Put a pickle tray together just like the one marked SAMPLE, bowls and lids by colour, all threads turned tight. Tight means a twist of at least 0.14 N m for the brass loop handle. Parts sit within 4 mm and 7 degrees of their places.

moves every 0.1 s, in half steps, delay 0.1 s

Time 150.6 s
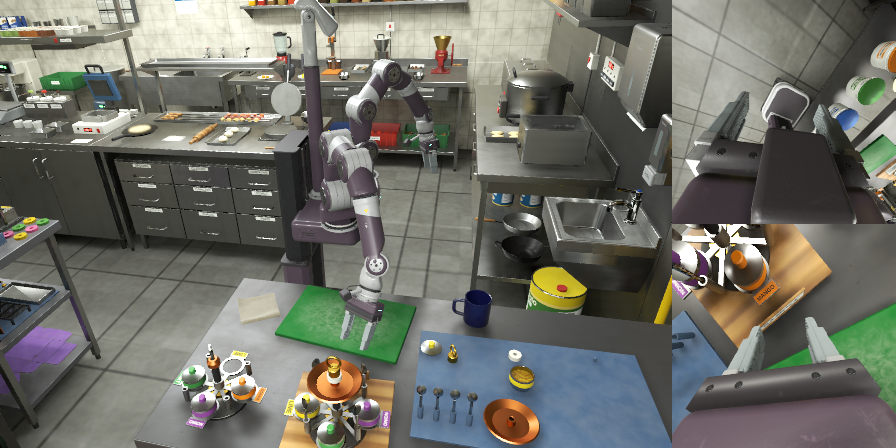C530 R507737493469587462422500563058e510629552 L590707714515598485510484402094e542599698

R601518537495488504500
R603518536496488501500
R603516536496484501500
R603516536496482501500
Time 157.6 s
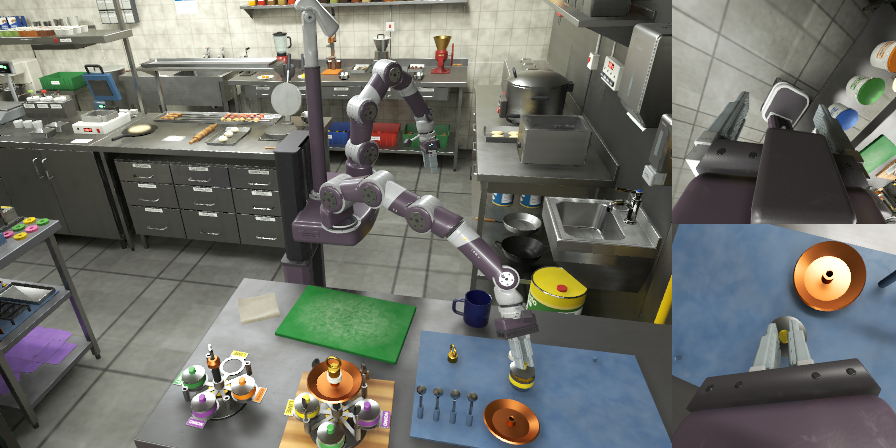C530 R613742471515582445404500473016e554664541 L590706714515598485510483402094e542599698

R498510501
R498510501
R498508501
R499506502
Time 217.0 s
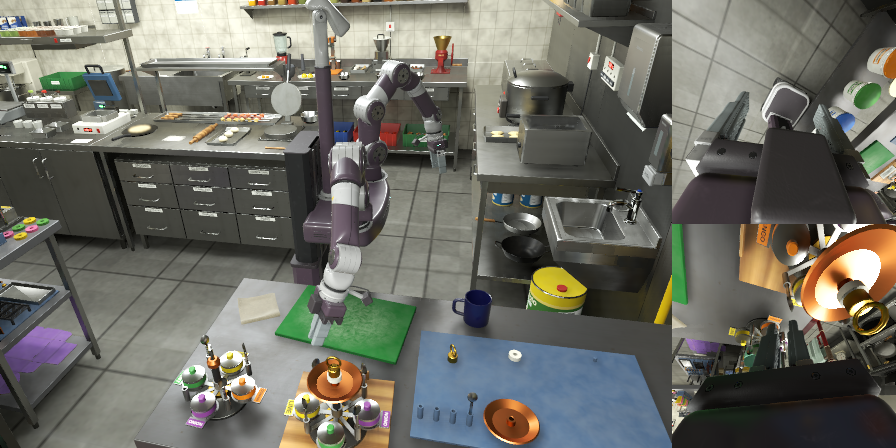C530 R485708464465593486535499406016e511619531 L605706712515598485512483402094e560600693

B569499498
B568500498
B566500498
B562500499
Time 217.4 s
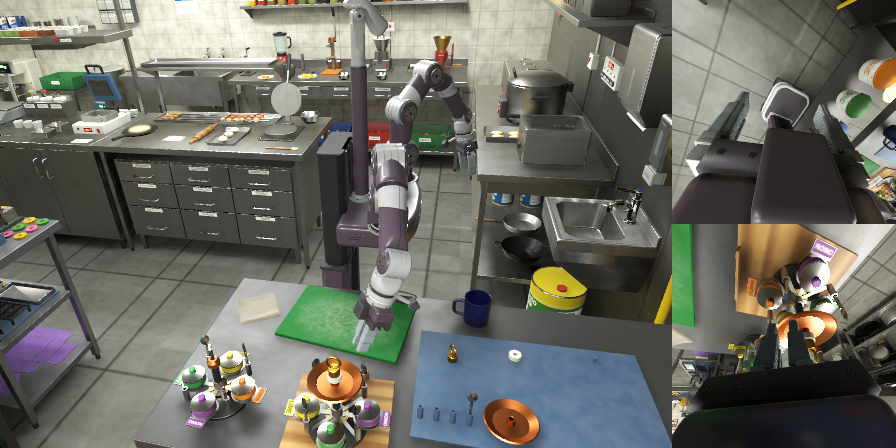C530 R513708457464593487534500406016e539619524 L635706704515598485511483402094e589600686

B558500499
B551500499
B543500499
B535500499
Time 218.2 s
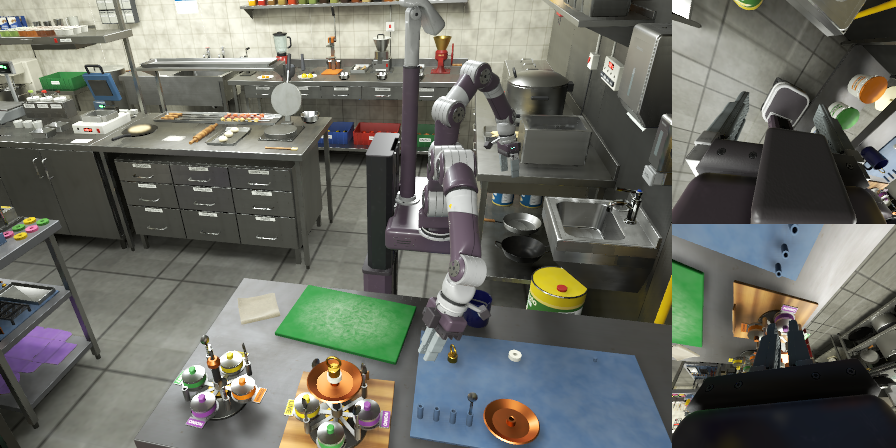C530 R545708450464592487534500406016e568619517 L668707696515598485511483402094e618600679

hold
hold
hold
hold
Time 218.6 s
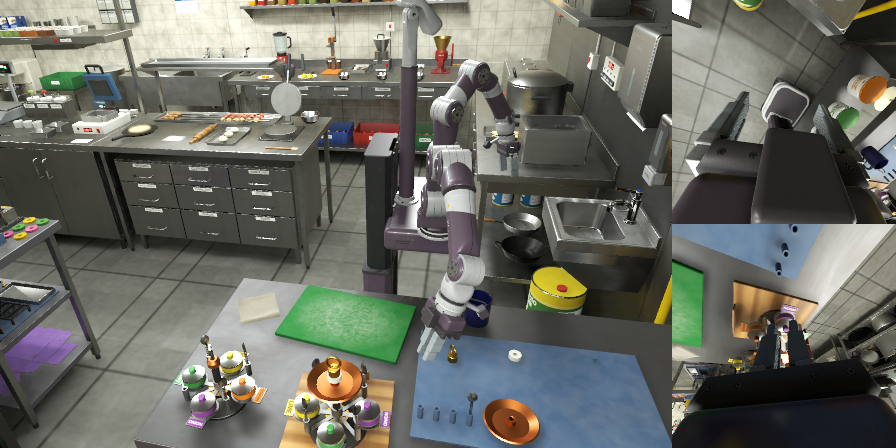C530 R544708450465593487534499406016e568619517 L667706696515598485511483402094e618600679

hold
hold
R510506499500500500540
R526516496500500500540
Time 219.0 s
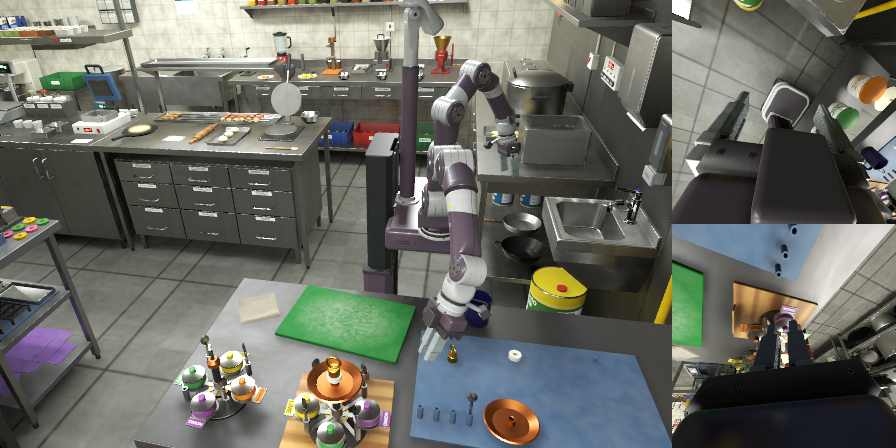C530 R544708450464593487534499406016e568619517 L667706696515598485511483402094e618600679

R546526493499502502540
R563536487499504502512
R573544485499506502500
R577546485499506502500
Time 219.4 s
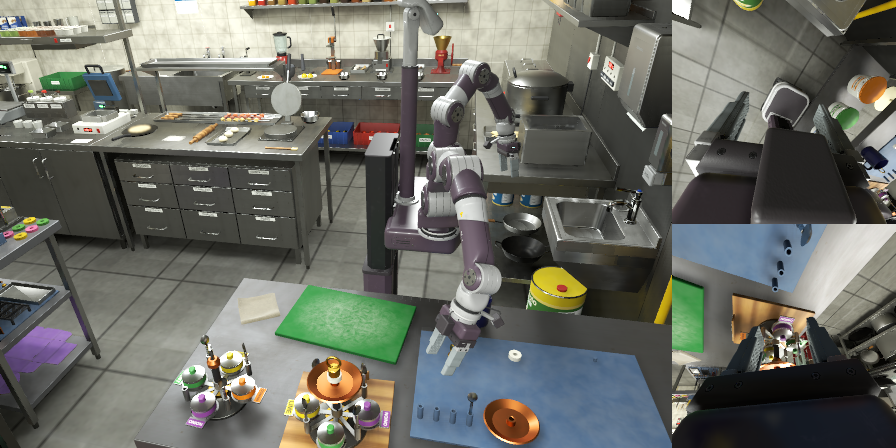C530 R555715448463592488531500405061e575625512 L667706696515598485511483402094e618600679

R575544486499506504500
R567540486499506502500
R552532491
R536522494498500501500
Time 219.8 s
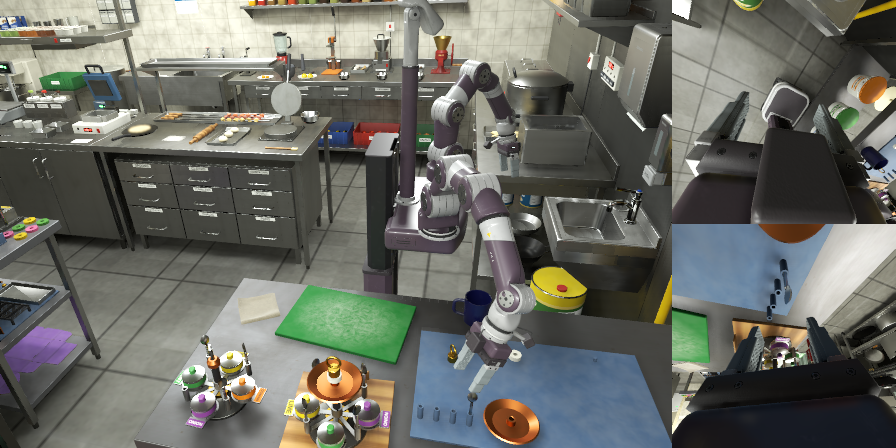C530 R570724444459591489527501404061e583634507 L667706696515598485511483402094e618600679

R520510496
R506502500
hold
hold
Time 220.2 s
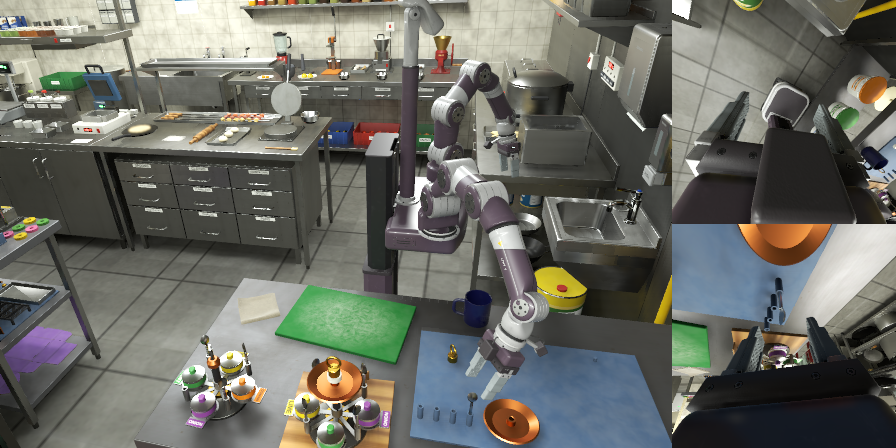C530 R574727443459590489527500404061e585636506 L667706696515598485511483402094e618600679

hold
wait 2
R496498501
hold
hold
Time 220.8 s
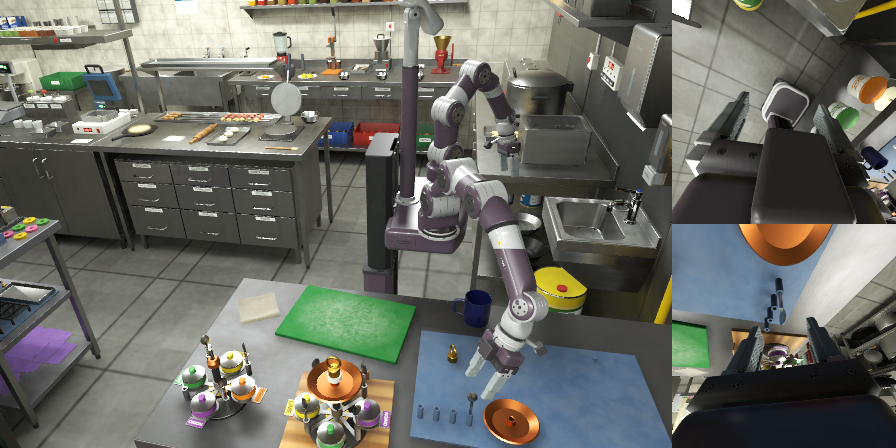C530 R574727443459591488527500404061e585636506 L667706696515598485511483402094e618600679

hold
R492508500500500500473
R484520496
R482532497
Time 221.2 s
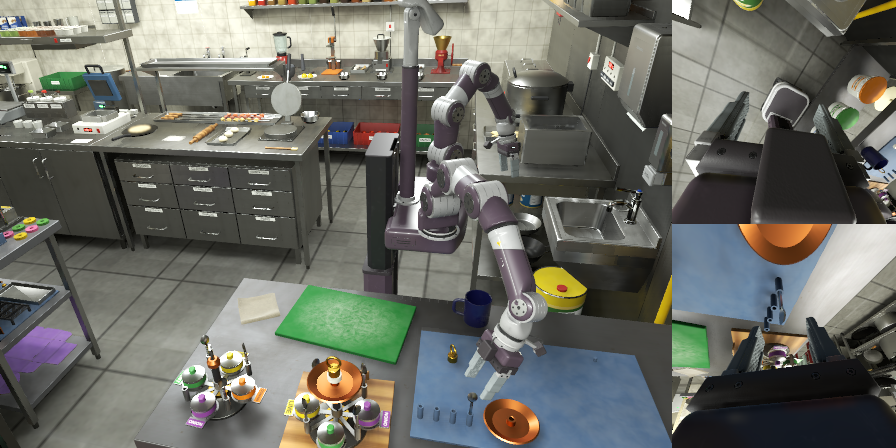C530 R573728443459591489527500404034e584638506 L667706696515598485511483402094e618600679

R484536496
R489532499
R496522501
R498512501
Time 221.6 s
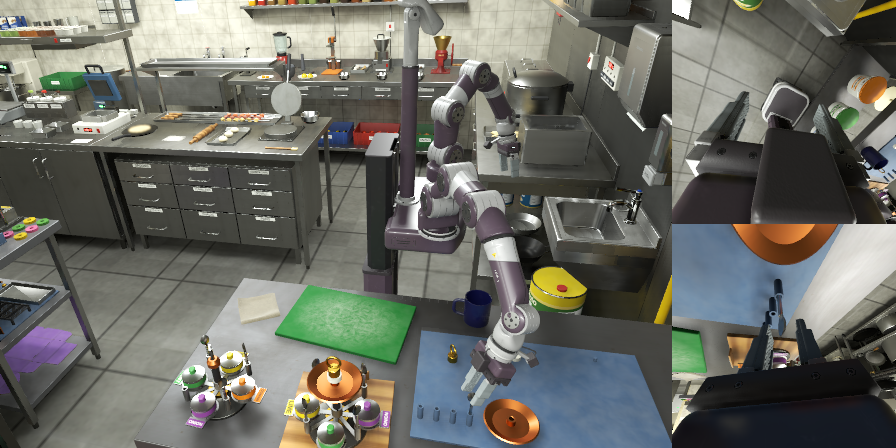C530 R570736442459591489527500404034e583642504 L667706696515598485511483402094e618600679

R500506500
R499502502
R499500502
R499500502
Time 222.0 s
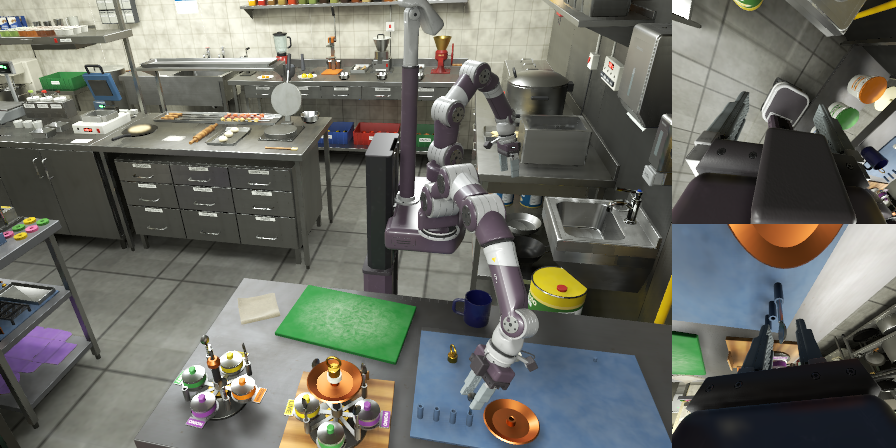C530 R570737442459591489527500404034e583643503 L667706696515598485511483402094e618600679

R501500502500500500466
R501498502
hold
hold
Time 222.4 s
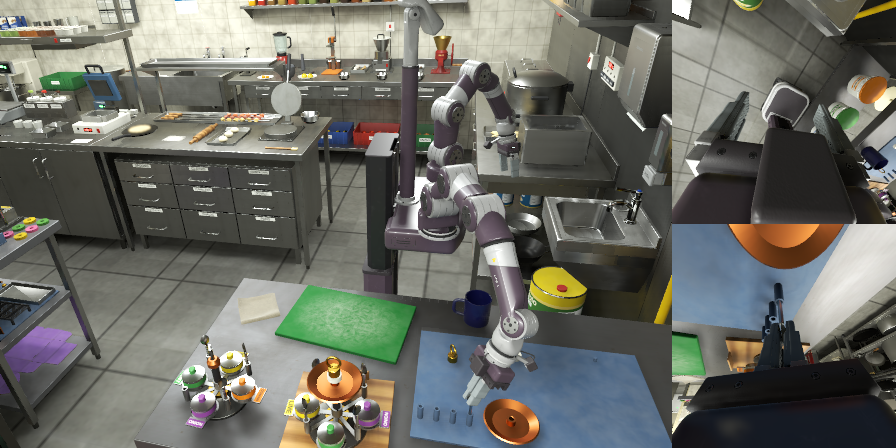C530 R570738442459591489527500404005e583643503 L667706696515598485511483402094e618600679

hold
hold
R499486502
R499472502
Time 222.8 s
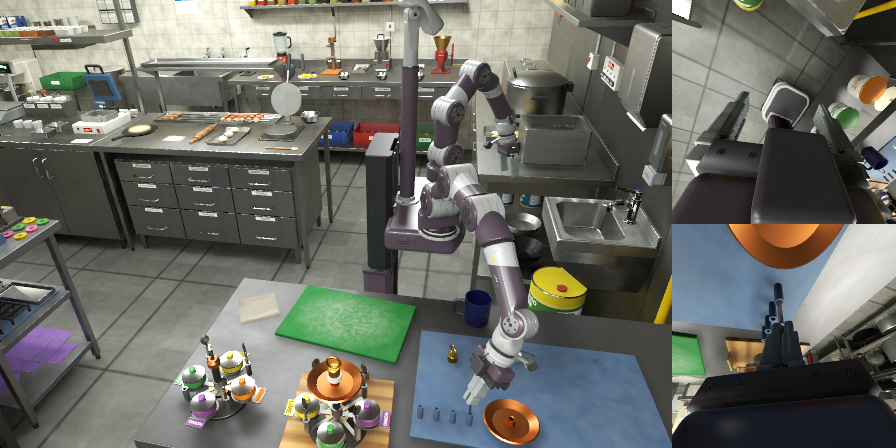C530 R570737442459591488527500404004e583643504 L667706696515598485511483402094e618600679

R499456502
R499446502
R493440511500490500500
R488438516500480500500
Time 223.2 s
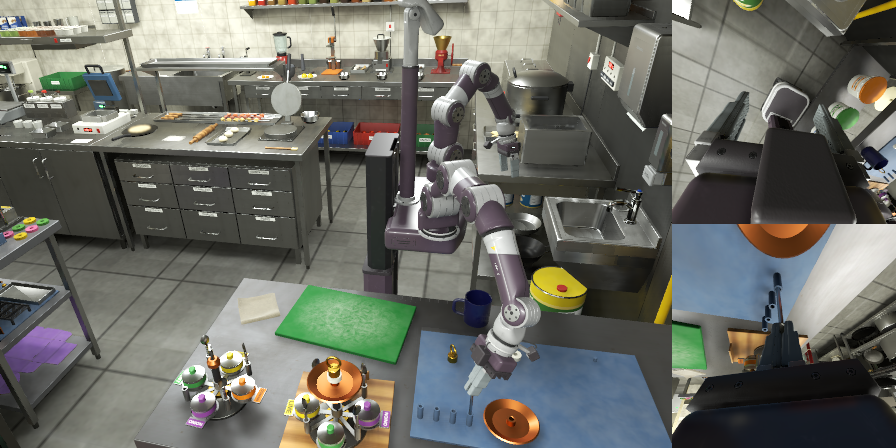C530 R569727443460591487530499405004e582635507 L667706696515598485511484402094e618600679

R482446522502472499500
R477458528502468499500
R476468530500466500500
R476474530501464502500
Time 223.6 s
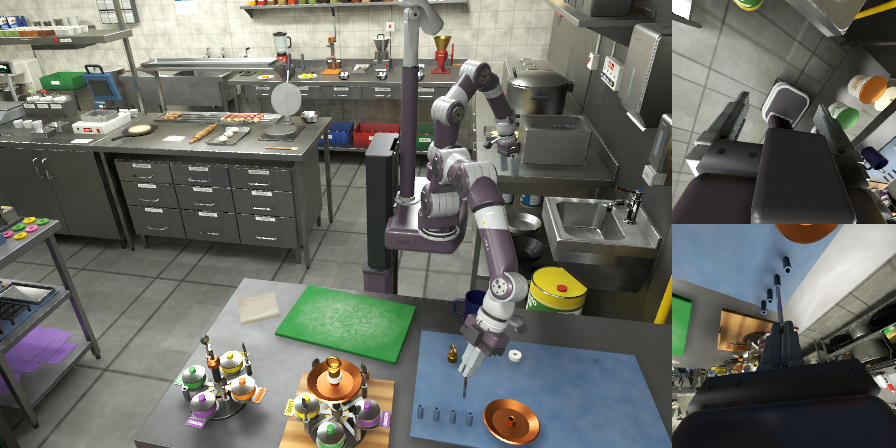C530 R565717448464591478551499414004e578623516 L667706696515598485511483402094e618600679

R476478530501464502500
R476478532502466499500
R473476535502466499500
R474476537500468500500
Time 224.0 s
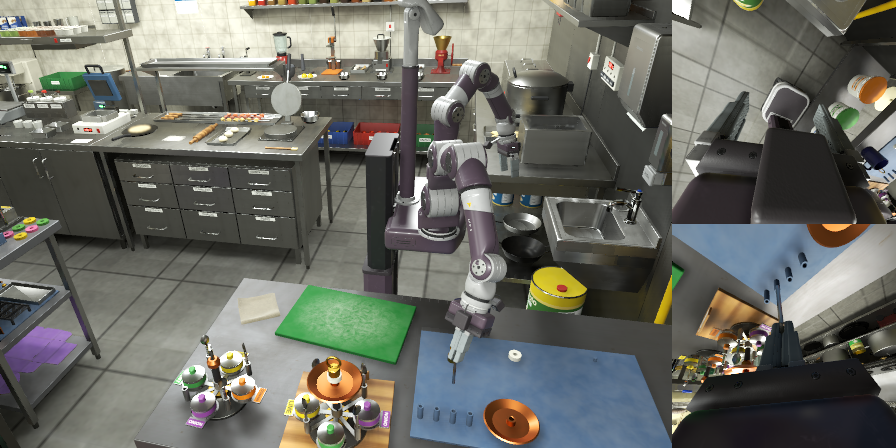C530 R560713454471591469573500431004e574615525 L667706696515598485511483402094e618600679

R473476535501472502500
R476476532501478502500
R487484519500488500500
R495494506
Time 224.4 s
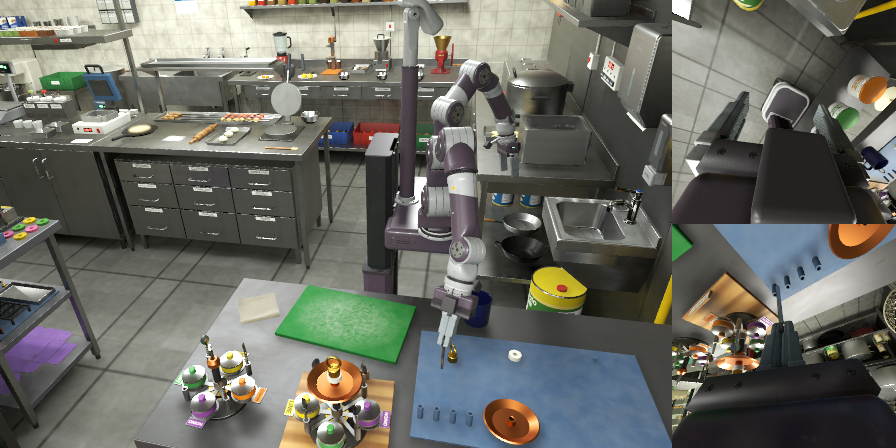C530 R556708461476590464583500444004e570609532 L667706696515598485511483402094e618600679

hold
hold
hold
hold
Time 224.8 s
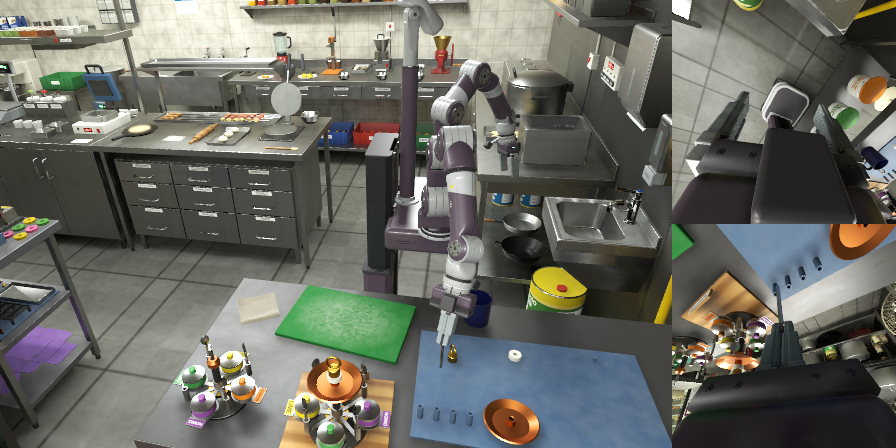C530 R556708461476591465583500444004e570609532 L667706696515598485511483402094e618600679

B498500500
B493500500
B485500500
B477500499
B469500499
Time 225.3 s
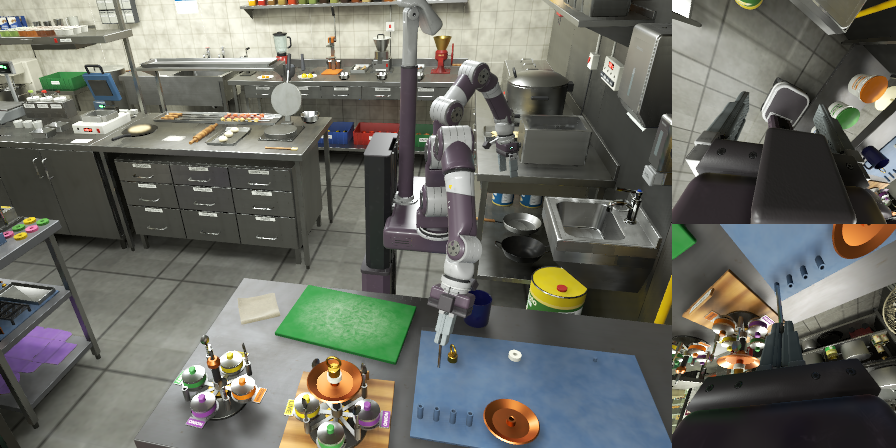C530 R552708461476590465583500444004e564609533 L664707697515598485511483402094e612600680

B462500499
B456500499
B450500499
B444500499
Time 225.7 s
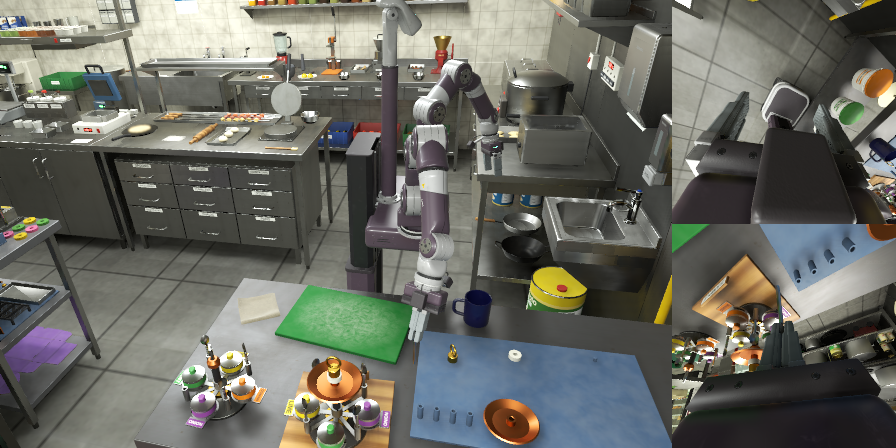C530 R534708466476591465583500444004e546609538 L646706701515598485510483402094e594600685

B439500499
B435500499
B432500498
B430500498
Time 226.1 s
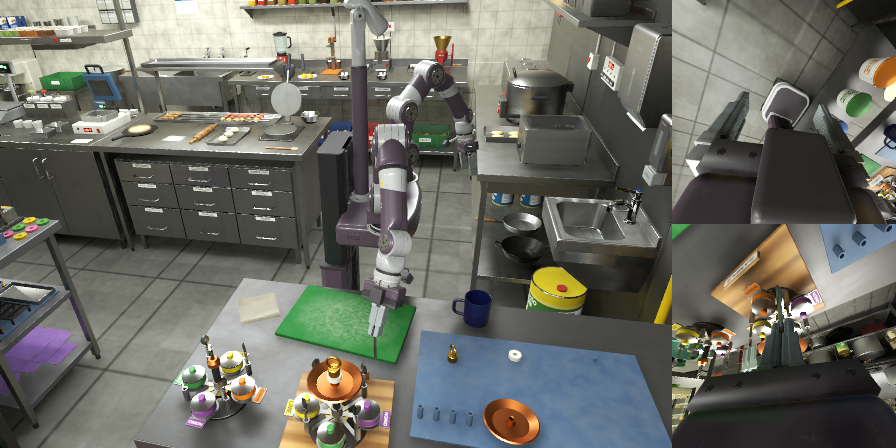C530 R507708472476591465582500443004e519609544 L621706707515598485510483402094e568600691

B428501498
B428501498
B429500499
B430500499
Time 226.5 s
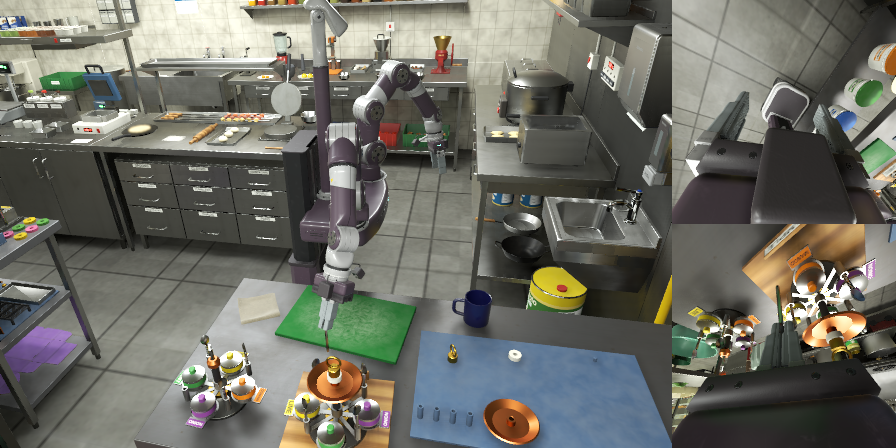C530 R476708480476591465582500443004e488609552 L591706714515598485509483402094e538600698

B432500498
B436500498
B440500499
B445500499
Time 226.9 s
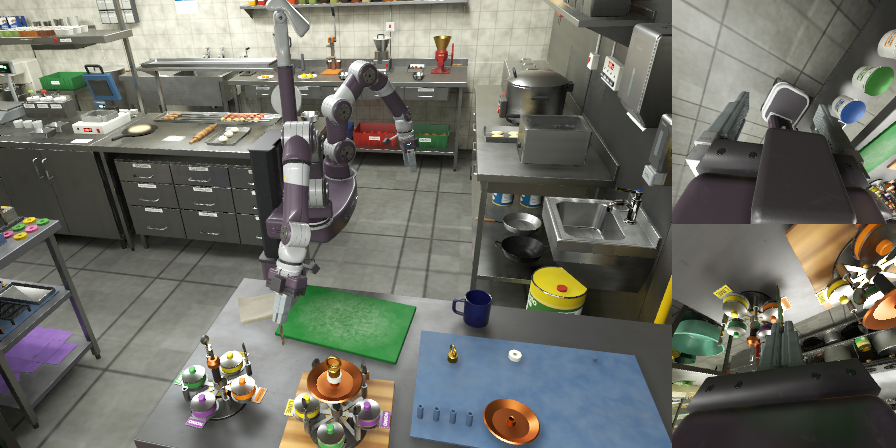C530 R447708487476591465582500443004e461609559 L563706720515598485509483402094e511600705

B450500499
B456500499
B463500499
B471500499
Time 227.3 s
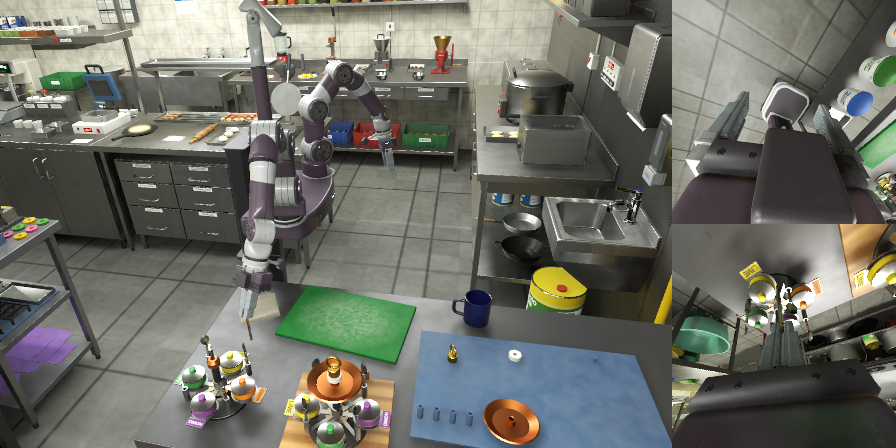C530 R427708492476591465582500442004e442609563 L543706725515598485509483402094e492600709

B478500500
B486500500
hold
hold
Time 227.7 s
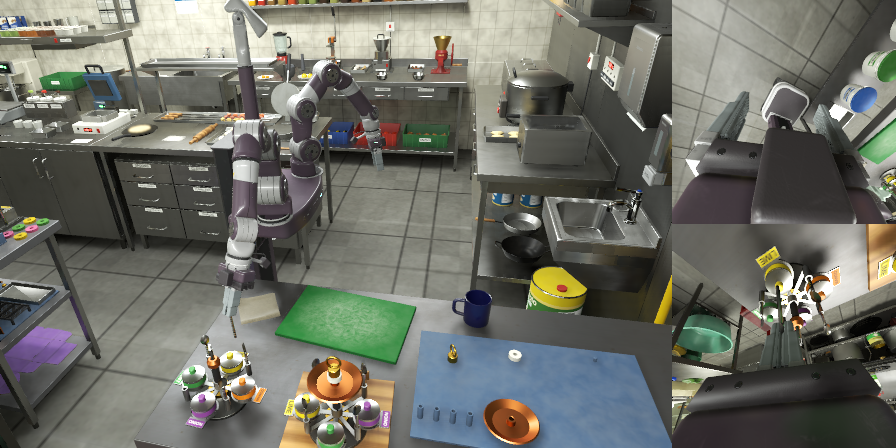C530 R419708494476591465582500442004e435609565 L535706727515598485508483402094e486600711

hold
hold
hold
hold
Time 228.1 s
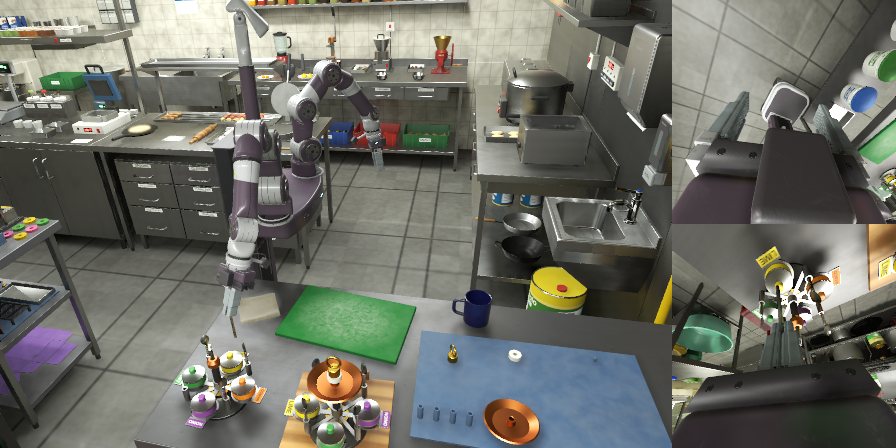C530 R419708494475591465582500442004e435609565 L536707727515598485508483402094e486600711

R488488489500492500500
R480480475500484500500
R470474463500476500500
R463468455498468501500
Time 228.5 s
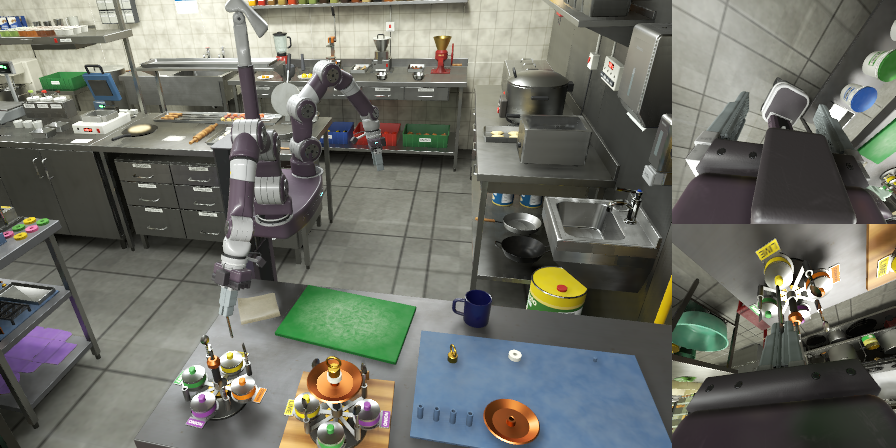C530 R416706490479591464586500449004e432607563 L536706727515598485508483402094e486600711

R461470453498464501500
R464478456499464502500
R467484460499464502500
R470488461499462502500
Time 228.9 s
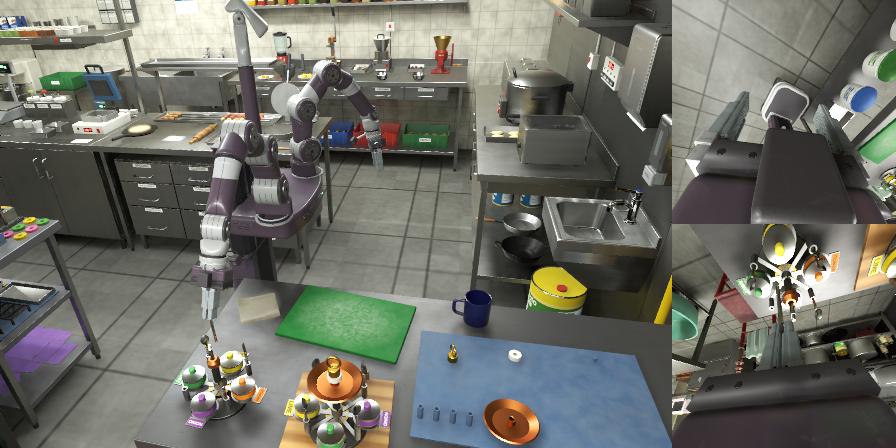C530 R409701480489591459596500473004e426608559 L536706727515598485508483402094e486600711

R470494461498462501500
R470500461500462500500
R470510463500460500500
R471518465498462501500
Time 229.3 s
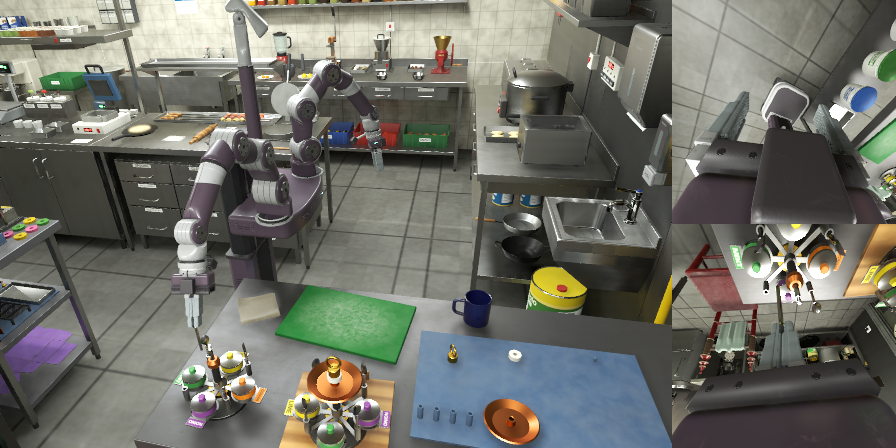C530 R402700472501591458600499501004e419614552 L536706727515598485508483402094e486600711

R474524468498462501500
R476530470499462502500
R477538471499464502500
R478542475498466501500
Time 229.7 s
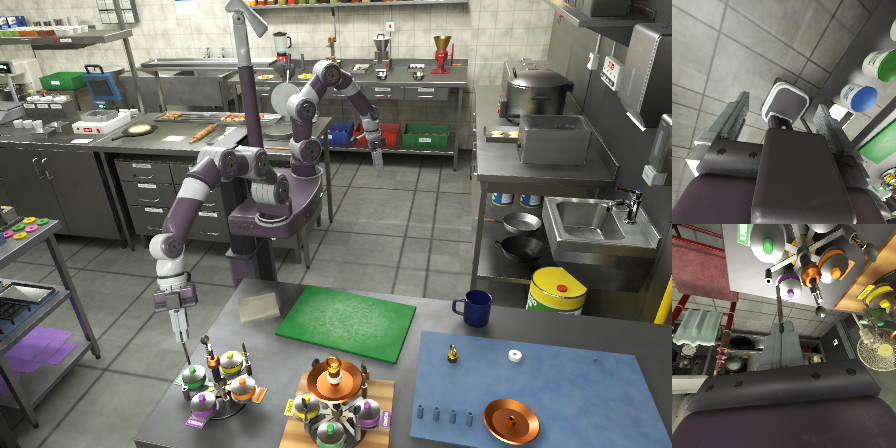C530 R396706464513591460596500530004e411626545 L536706727515598485508483402094e486600711

R483542478498472501500
R487536485498480501500
R494520493498490501500
hold
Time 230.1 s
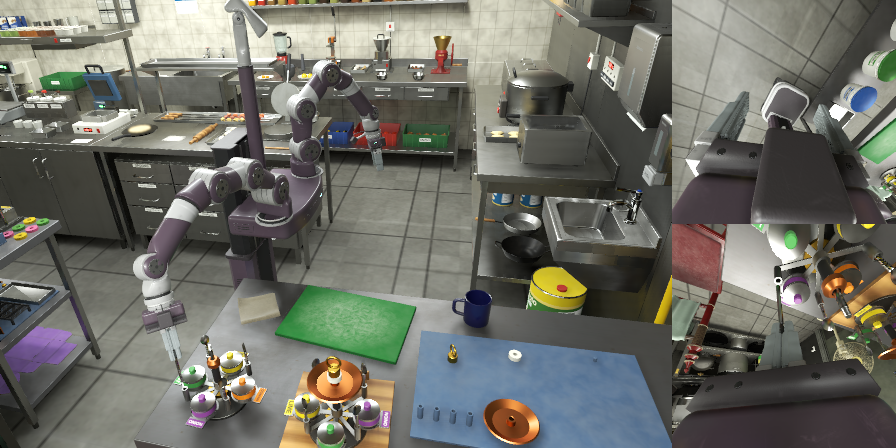C530 R393715460520590462588500547004e407636540 L535706727515598485508483402094e486600711

R501498504
hold
hold
R507502502
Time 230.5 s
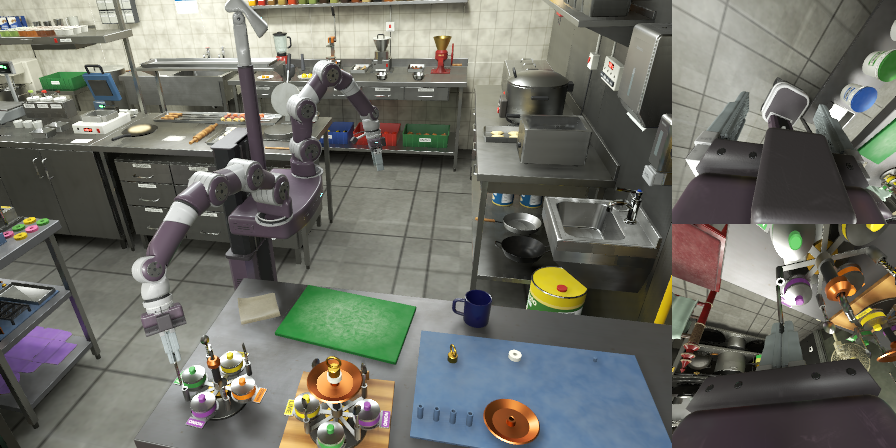C530 R393715460520590462588500547004e407636540 L536706727515598485508483402094e486600711

R511506503
R509508503
R505506503
R501508504
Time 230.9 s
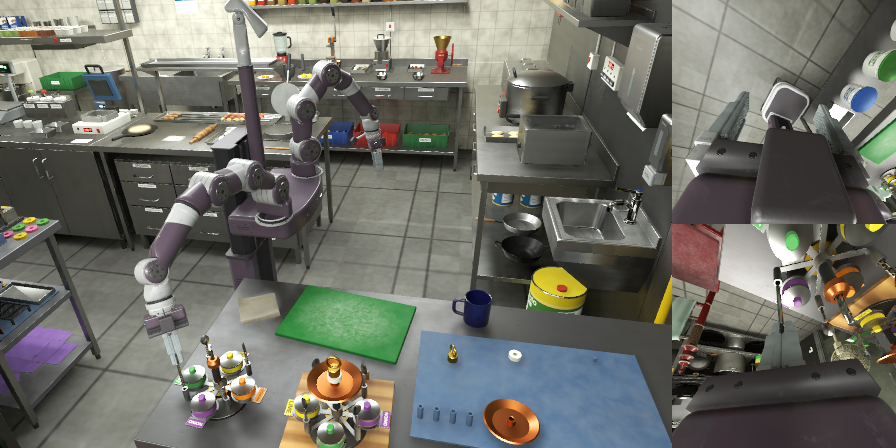C530 R394717460520590462588500547004e408636540 L536706727515598485508483402094e486600711

R501512504
R501512502
R501510502
hold
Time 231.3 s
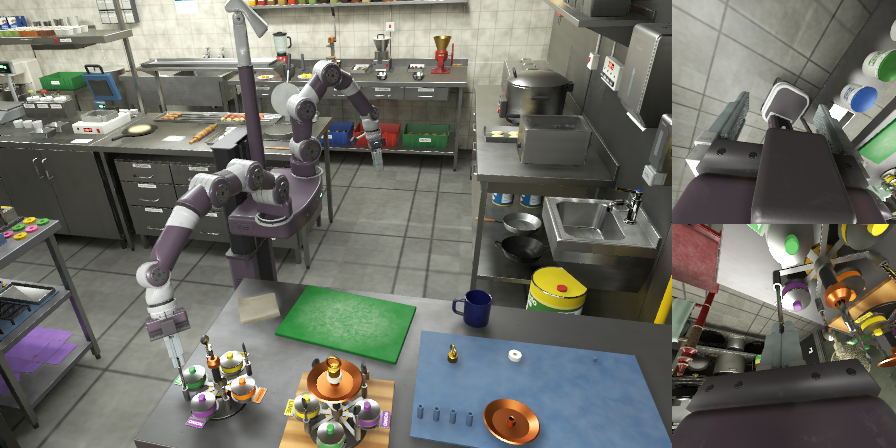C530 R394720460520590462588500547004e407638539 L535706727515598485508483402094e486600711

hold
hold
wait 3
R502496501
hold
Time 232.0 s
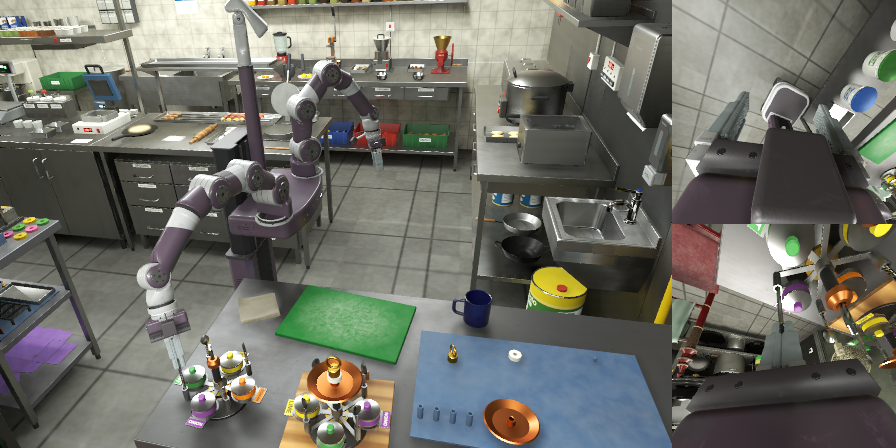C530 R394720460520590462588500547004e407638540 L535706727515598485508483402094e486600711

R502498501502498499500
hold
R501500504500500500500
R501514504
